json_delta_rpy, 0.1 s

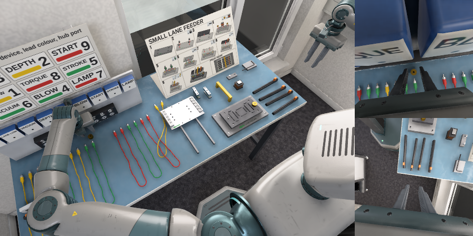R 447 -590 1037, -1 1 -100, 100 -1 -1, 32. L 734 488 908, 29 0 -96, 0 -100 0, 40. Base. Camera 96 315 1775, 47 -23 -85, -50 -87 -4

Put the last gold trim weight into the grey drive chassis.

{"left": {"position": {"x": -0.1, "y": -0.4, "z": -0.4}}}
